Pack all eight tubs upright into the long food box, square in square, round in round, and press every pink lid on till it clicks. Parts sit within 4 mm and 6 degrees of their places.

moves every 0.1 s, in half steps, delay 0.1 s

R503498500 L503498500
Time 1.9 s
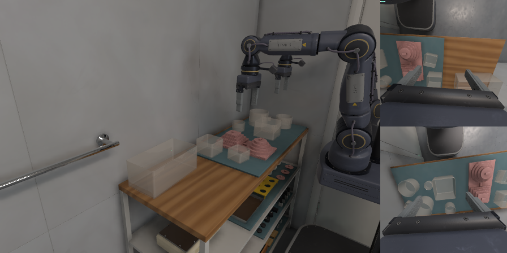C520 R624563566500600500435500424110e698497540 L557561474500600500434500424110e626500438

B501504501
B505516502
B509531504
B512544507
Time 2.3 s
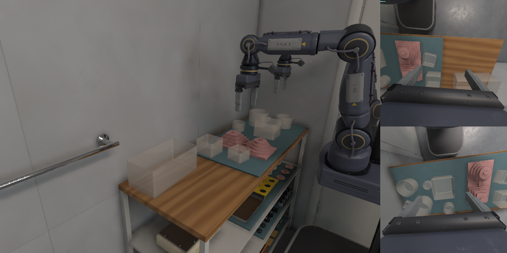C520 R621562564500600500435500424110e695497539 L554560472500600500435500424110e624500437

B514553508
B516556508
B515552508
B512544507
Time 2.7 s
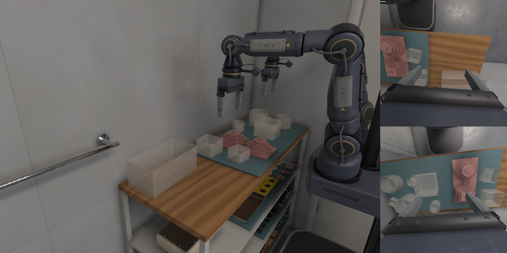C520 R599563549500600500437500423110e677497527 L535561456500600500436500423110e608500424

B508530505
B504516503
hold
hold
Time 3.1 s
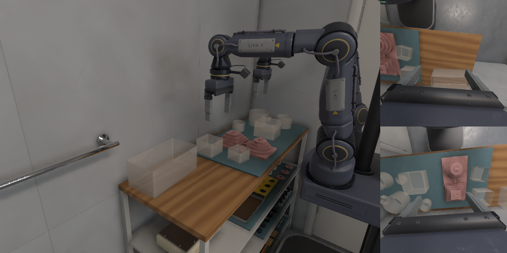C520 R589563541501600500438500422110e665497519 L526561447500600500438500422110e597500414

hold
hold
hold
hold
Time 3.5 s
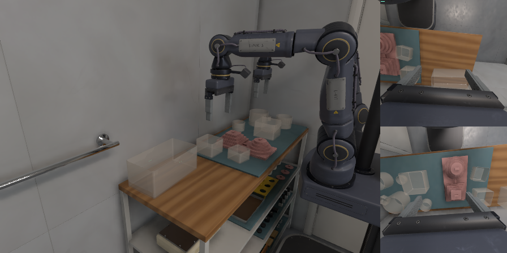C520 R589563542500600500438500422110e664497519 L526561447500600500437500422110e597500414

hold
R503496500 L503496500
R503486500e499488501 L503486500e499488501
R503470500e499470501 L503470500e499470501
R503454500e500456500 L503452500e499456501
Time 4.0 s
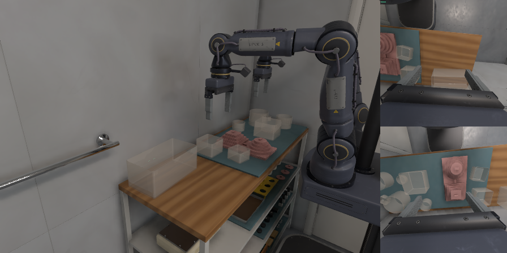C520 R589561542500600500438500422110e664496519 L526559447500600500437500422110e597499414

R503446500e499456499 L503444500e499456501
R503444500e499456499 L503444500e499456501
R503452500e500458500 L503450500e499458501
R503458500e499458501 L503456500e499458501
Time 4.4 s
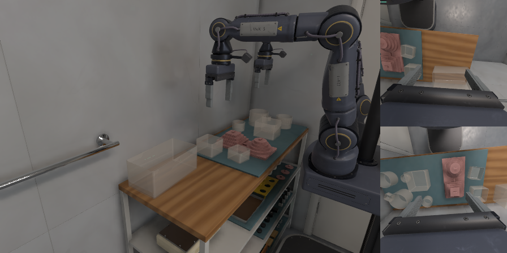C520 R589550542500600500438500422110e664487519 L526548447500600500437500422110e597490414

R503458500e499458501 L503458500e497458500
R503462500e500458500 L503462500e499458499
R503470500e497458500 L504470499e500458500
hold
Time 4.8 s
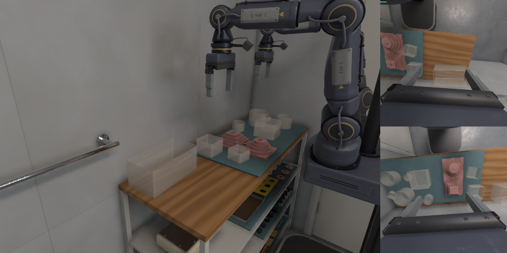C520 R589542542500600500438500422110e664478519 L526540447500600500437500422110e597481414

hold
hold
hold
hold
R503510492500484500460
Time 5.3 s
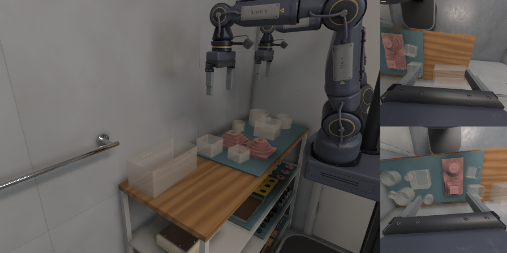C520 R589541542500600500438500422110e664475519 L526539447500600500437500422110e597478414

R502524482500464500460
R503546470500442500460
R503562465500428500500
R503572462499424501460
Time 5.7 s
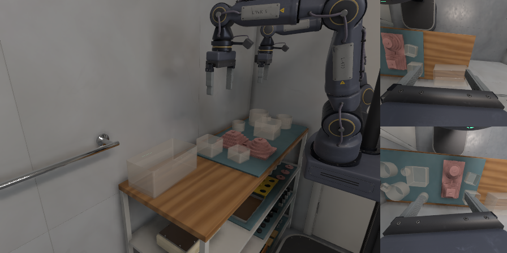C520 R589546538501600500458500409097e664475519 L526539447500600500437500422110e597478414

R502574460499422501460
R501578459500420500460
R500580462501420501460
R500590462500422503462
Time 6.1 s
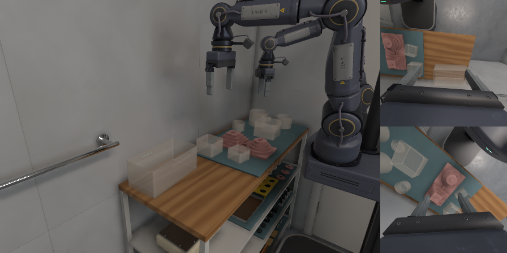C520 R589562530501600500513500401066e662476521 L526539447500600500437500422110e597478414

R502596463499428501500e459514499
R503606468500434500500
R501606472500444500500
R501604480499460501500
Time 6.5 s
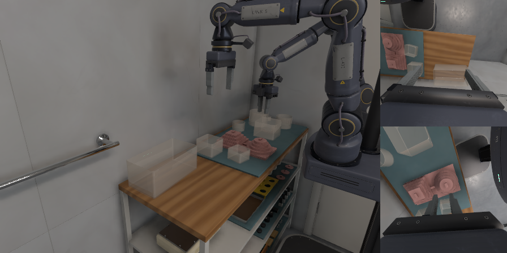C520 R589583522500600500562500422028e653479521 L526539447500600500437500422110e597478414

R502598487499472501500
R505574493500486503500
R503548497
R504524499
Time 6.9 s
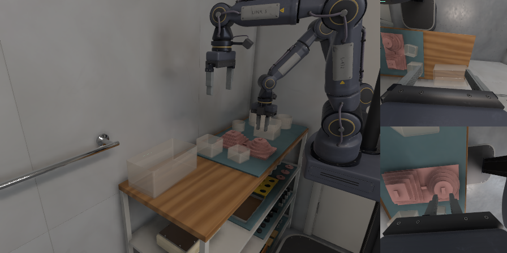C520 R589603519500600500578500437028e641486522 L526539447500600500437500422110e597478414

R503506500500500500500
hold
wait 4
R503496500
hold
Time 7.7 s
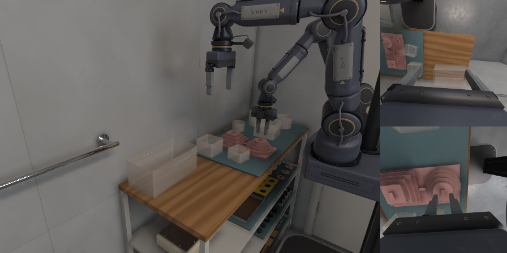C520 R589606519500600500578500437028e639487522 L526539447500600500437500422110e597478414

R503498500
hold
R503502500
R501514501
R501528501
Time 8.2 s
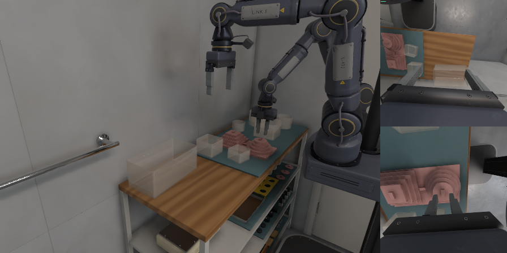C520 R589606519500600500578500437028e639487522 L526539447500600500437500422110e597478414

R501532501
R501528501
R503518500
R503510500
